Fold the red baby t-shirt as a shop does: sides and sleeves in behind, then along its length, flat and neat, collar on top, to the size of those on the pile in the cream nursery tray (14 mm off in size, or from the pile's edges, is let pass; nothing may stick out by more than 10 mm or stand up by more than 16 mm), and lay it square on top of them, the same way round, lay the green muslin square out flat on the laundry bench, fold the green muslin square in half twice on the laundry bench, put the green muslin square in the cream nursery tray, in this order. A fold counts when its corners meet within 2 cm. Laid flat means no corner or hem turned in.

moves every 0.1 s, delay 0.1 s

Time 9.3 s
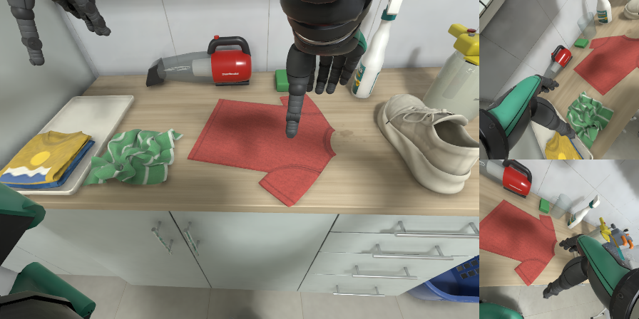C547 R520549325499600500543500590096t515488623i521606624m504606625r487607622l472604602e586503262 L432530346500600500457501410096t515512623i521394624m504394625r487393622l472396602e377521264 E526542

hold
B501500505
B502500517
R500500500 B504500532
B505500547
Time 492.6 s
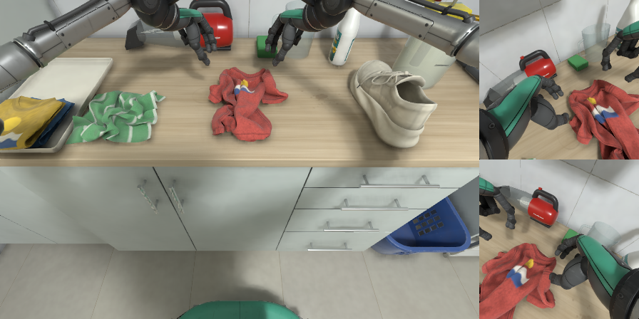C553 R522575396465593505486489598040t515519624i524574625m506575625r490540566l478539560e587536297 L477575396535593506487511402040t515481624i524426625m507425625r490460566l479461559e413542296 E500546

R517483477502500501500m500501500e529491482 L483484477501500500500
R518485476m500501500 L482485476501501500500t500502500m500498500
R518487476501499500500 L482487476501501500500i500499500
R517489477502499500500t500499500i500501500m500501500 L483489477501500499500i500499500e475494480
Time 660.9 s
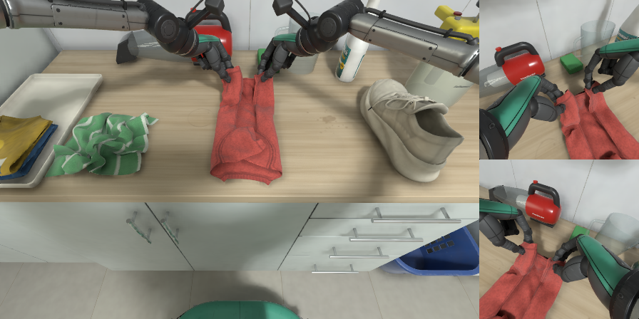C553 R515583384455589495489500599002t516540623i523556624m507558624r490543556l478542551e592539294 L491583384545589495490500401000t516459623i524444625m506446624r490457555l478458551e417517297 E500546

R500496497 L500496497501500500500
R500491493502500500500 L500491493502500500500
R500487489503500500500 L499487489503500500500
R501486487503500500500 L499485486503500500500e488490492
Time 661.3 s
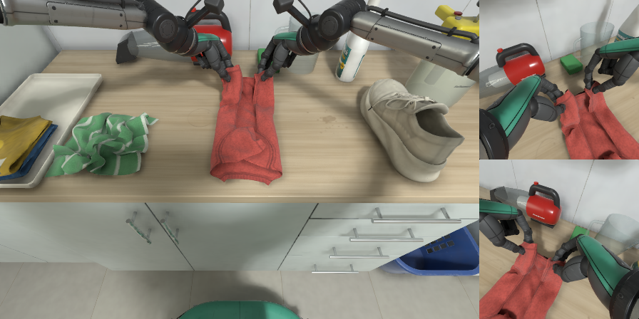C553 R515581383455589496489499599002t516540623i523556624m507558624r490543556l478542551e593538293 L491582383545589497490501401000t516459623i524444625m506446624r490457555l478458551e416515296 E500546

R501486486504500501500 L499486485503500499500e484496491
R501488486503500501500 L500489486503500499500e487496492
R500491487502500500500 L500492487503500500500e489497493
R500493488502500500500 L500493488503500500500e489498493
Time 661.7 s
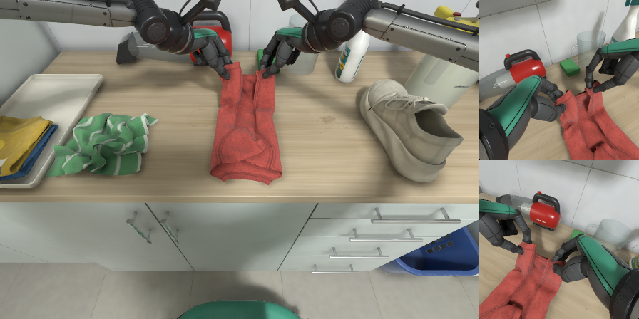C552 R515576377454589501490493599002t516540623i523556624m507558624r490543556l478542551e599536290 L491576377546589501490506401000t516459623i524444625m506446624r490457555l478458551e410511293 E500546

R500495490503499500500 L500495490e491501495
R500497492 L501496491502501499500e492503496
R500500494501500501500 L500499494e494505498
R500499498 L500499498
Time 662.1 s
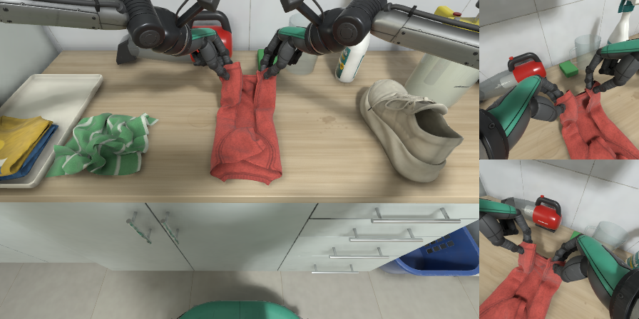C553 R515574373454589504489490599002t516540623i523556624m507558624r490543556l478542551e602535287 L491574373546589504490510401000t516459623i524444625m506446624r490457555l478458551e406511290 E500546

R500499500500500500500
hold
hold
hold
B496500500
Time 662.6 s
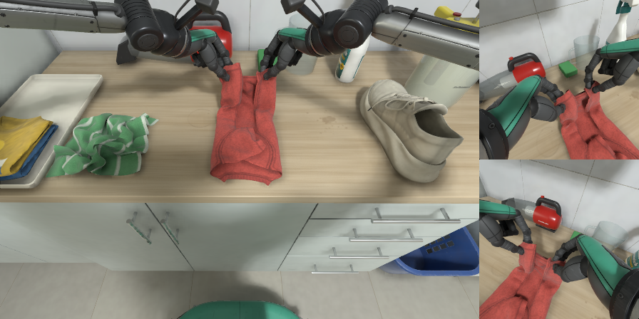C552 R515574372454589504489489599002t516540623i523556624m507558624r490543556l478542551e602536287 L491574372547588505490511401000t516459623i524444625m506446624r490457555l478458551e405512290 E500546

B484500500
B468500500
B458500501
B456500501
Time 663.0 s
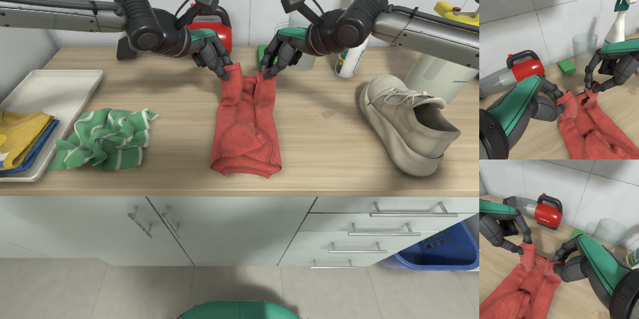C553 R515575372454589503489491599002t516540623i523556624m507558624r490543556l478542551e602535284 L491575372547588504490510401000t516459623i524444625m506446624r490457555l478458551e405512288 E500546

B463500500
B477500500
hold
hold
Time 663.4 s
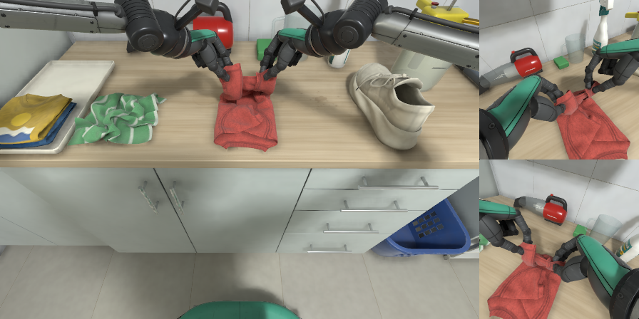C552 R515573373454589505489488599002t516540623i523556624m507558624r490543556l478542551e602536289 L491573373547588505490512401000t516459623i524444625m506446624r490457555l478458551e405513293 E500546

hold
hold
R500496495
hold
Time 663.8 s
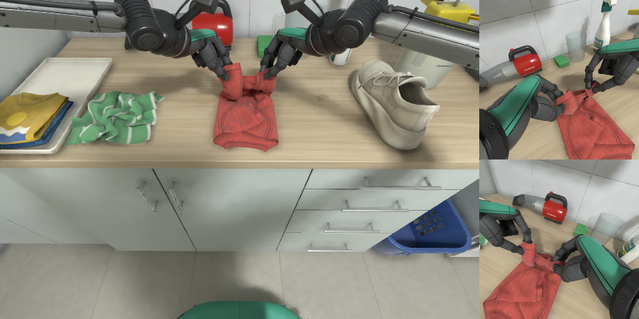C553 R515574372454589504489490599002t516540623i523556624m507558624r490543556l478542551e602535286 L491575372547588504490510401000t516459623i524444625m506446624r490457555l478458551e405512289 E500546

hold
hold
hold
hold
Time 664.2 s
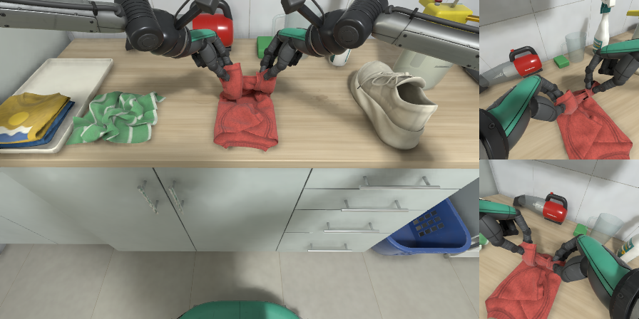C553 R515574372454589504489490599002t516540623i523556624m507558624r490543556l478542551e602536287 L491574372547588505490511401000t516459623i524444625m506446624r490457555l478458551e405512290 E500546

hold
R500502495502500500500 L500501495502500500500
R500505490503499500500 L500504491503501500500
R500506486504498501500 L500506487504501500500
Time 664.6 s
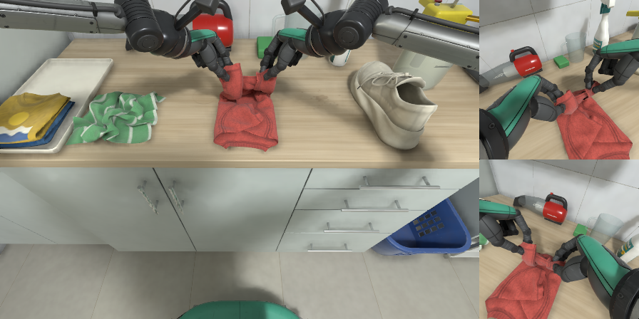C552 R515574372454589506489488599002t516540623i523556624m507558624r490543556l478542551e603536286 L491574372547588506490512401000t516459623i524444625m506446624r490457555l478458551e405512290 E500546

R501506485505498501500 L500507485505502499500
R501507485506499501500 L500508484506502499500
R500509485506499501500 L501508485506502499500
R500510485505498501500 L501509486505502499500
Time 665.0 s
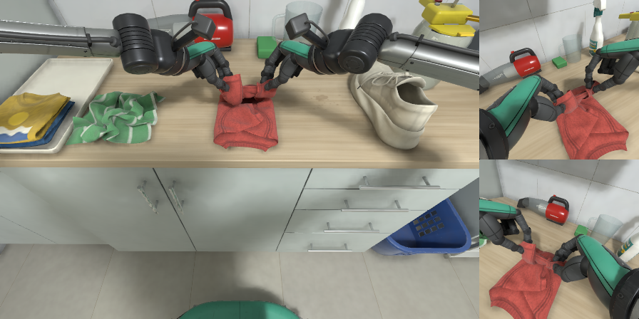C552 R515577366453587511487481597002t516540623i523556624m507558624r490543556l478542551e607538282 L491578366547587511487519403000t516459623i524444625m506446624r490457555l478458551e400517287 E500546

R500511486504498501500 L501510487505502499500
R500511488504498501500 L500511487504501499500m500502499
R500510489504498501500 L499511488504501499500e493513495
R500510490504499500500 L500510490504501499500
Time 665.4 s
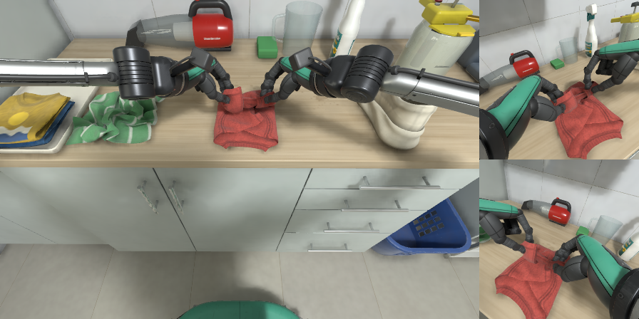C552 R515582360451586516485474595001t516541623i523556624m507558624r490543556l478542551e611542277 L491582360548586516486526405000t516459623i524444625m506446624r490457555l478458551e395524285 E500546

R500510491503499500500 L500510492503501499500
R500509493503499501500 L500509493503501499500
R500507496 L500506495
R500504497501499500500 L500504498501501500500
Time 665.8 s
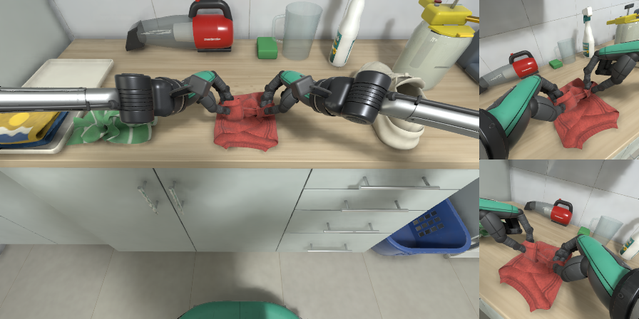C552 R516587357451585520484468594001t516541623i523556624m507558624r490543556l478542551e612546274 L491587357550584520484532406000t516459623i524444625m506446624r490457555l478458551e393530283 E500546

L500501499
hold
hold
R500501498501500500500 L500501499501500500500
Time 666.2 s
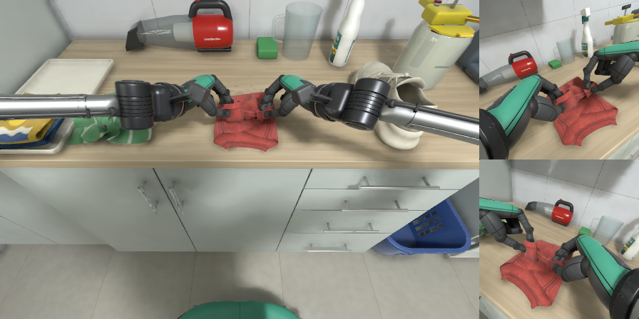C552 R516588356450584520483468593001t516541623i523556624m507558624r490543556l478542551e613546274 L491588356550584521484532407000t516459623i524444625m506446624r490457555l478458551e392531283 E500546

R500503495 L500503499
R500504493502500501500 L500505498502500499500
R500505492 L500505497502501499500
R500505491502499500500 L500506497502501500500
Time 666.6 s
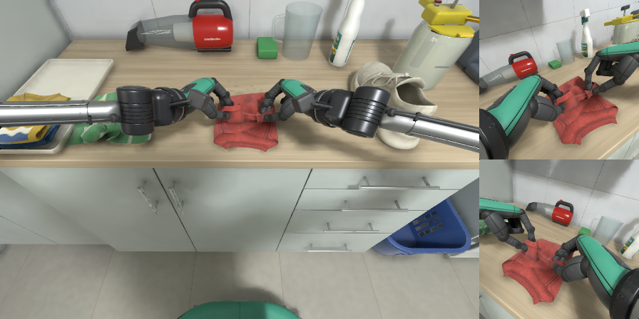C552 R516589354450584522483465592001t516541623i523556624m507558624r490543556l478542551e613548272 L491589356550584522483535408000t516459623i524444625m506446624r490457555l478458551e392533282 E500546

R500505492502499500500 L500505497502501500500
R500505493502499501500 L500505497502500499500
R500504494 L500503498
R500502496 L500502499
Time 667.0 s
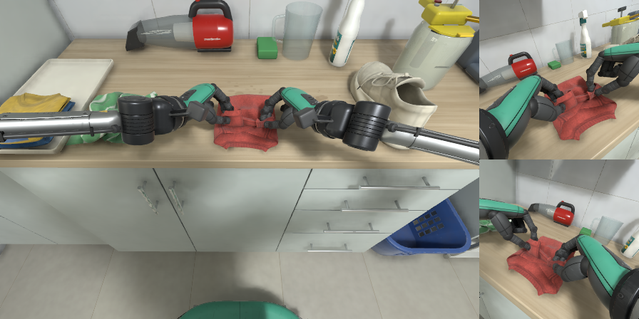C552 R516591351449583524482463591001t516541623i523556624m507558624r490543556l478542551e615550270 L491592354551583524483537409000t516459623i524444625m506446624r490457555l478458551e391537281 E500546

hold
L500500500500501500500
hold
hold
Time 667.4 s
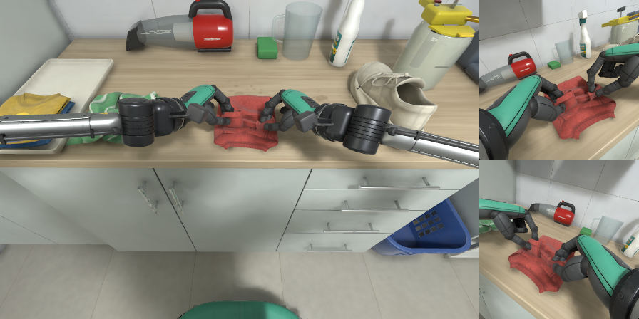C552 R516592350449583524482463591001t516541623i523556624m507558624r490543556l478542551e615550269 L491592354551583524482537409000t516459623i524444625m506446624r490457555l478458551e391537281 E500546

hold
R500497503 L500497502
R500494506 L500494505
R500493508499500499500e498492507 L500493507499500500500
R500494509e498491508 L500493508
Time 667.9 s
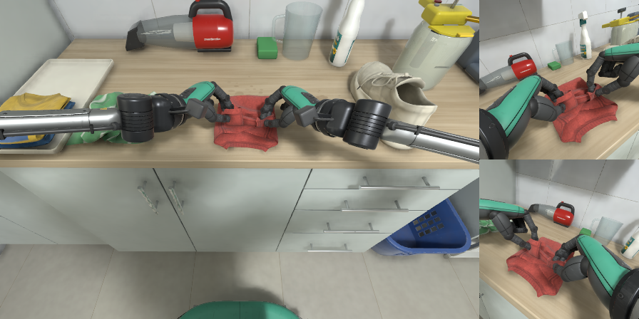C552 R516590352449583524482463591001t516541623i523556624m507558624r490543556l478542551e615550270 L491590356551583524482537409000t516459623i524444625m506446624r490457555l478458551e391536281 E500546

R500495509499500500500 L499495508499500501500
R500497507 L500497507498500501500
R500497505499500500500 L500497505
R501500503 L500500503
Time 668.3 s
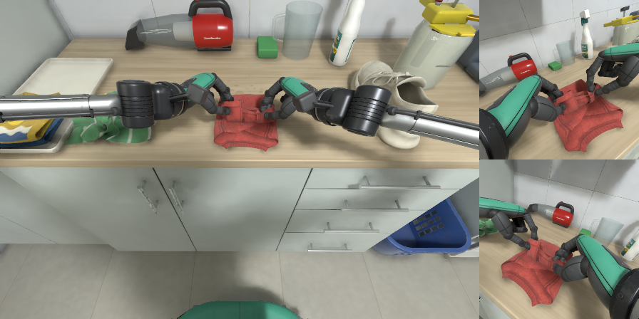C553 R516588355449583522482465592001t516541623i523556624m507557624r490543556l478542551e614546272 L491588359550584522482535408000t516459623i524444625m506446624r490457555l478458551e393533283 E500546

R500503502 L500503502501500500500
R500507500502500500500 L500506500502500500500
R500508500 L500508500502499499500
R500508499502500500500 L500508500502499499500
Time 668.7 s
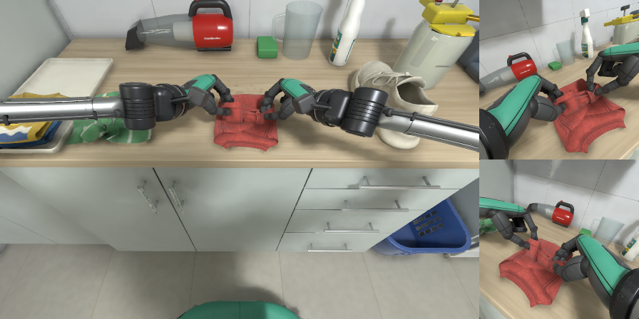C553 R516590356449583523482464591001t516541623i523556624m507557624r490543556l478542551e613547273 L491590360550583523482536409000t516459623i524444625m506446624r490457555l478458551e393534283 E500546

R500504500
hold
L500500500
hold
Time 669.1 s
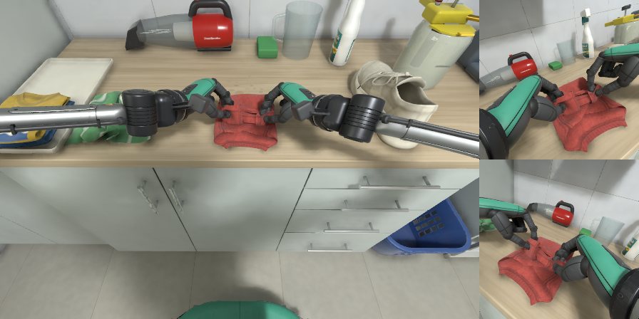C552 R516592356449583524482462591001t516541623i523556624m507557624r490543556l478542551e613549272 L491592360551583525483538409000t516459623i524444625m506446624r490457555l478458551e393537283 E500546

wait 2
R500501499 L500501499
R500502499501500501500 L500502498501501500500
R500503499 L500503497
R500504498501500500500 L500504496501500500500e499502499
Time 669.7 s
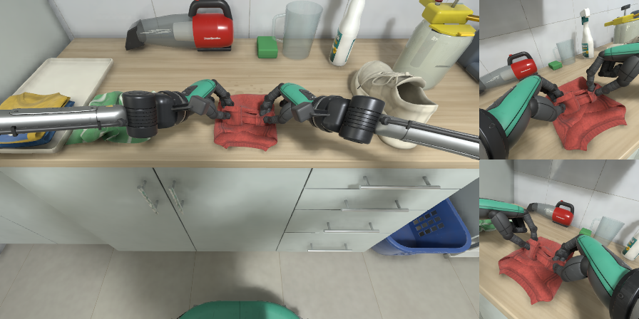C552 R516592356449582525482462591001t516541623i523556624m507557624r490543556l478542551e613550272 L491592359551582525482538409000t516459623i524444625m506446624r490457555l478458551e393538283 E500546

R500504498501500500500 L500504496
R500504498502500500500 L500503497501500499500
R500503499 L500503497502500499500
R500502499 L500503497
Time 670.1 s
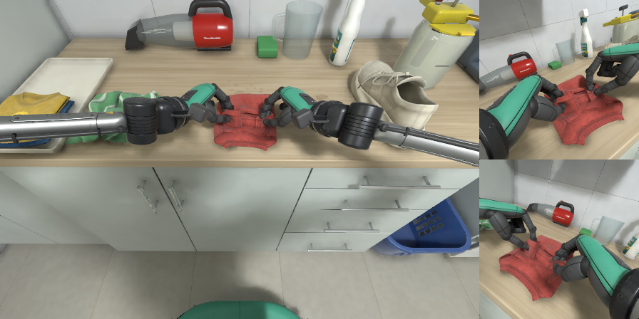C553 R516594355449582526482460590001t516541623i523556624m507557624r490543556l478542551e613551271 L491594358551582526482540410000t516459623i524444625m506446624r490457555l478458551e392539282 E500546

R500502497 L500502497
R500501495 L500501496
R500500495 L500500494
R500500494 L500500493
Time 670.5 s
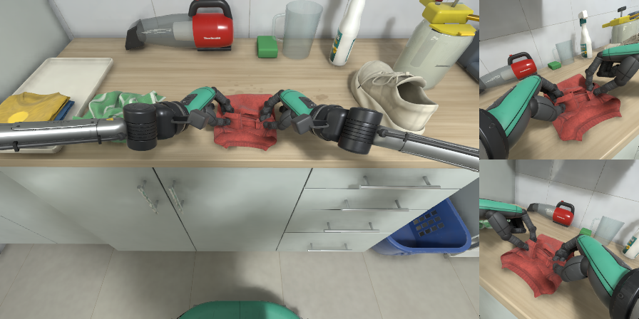C553 R516595354449582527482460590001t516541623i523556624m507557624r490543556l478542551e613552270 L491595356552581527483541410000t516459623i524444625m506446624r490457555l478458551e391541281 E500546

R500500493 L500500492
R500500492 L500500492
R500500491 L500499491
R500500491 L500499491
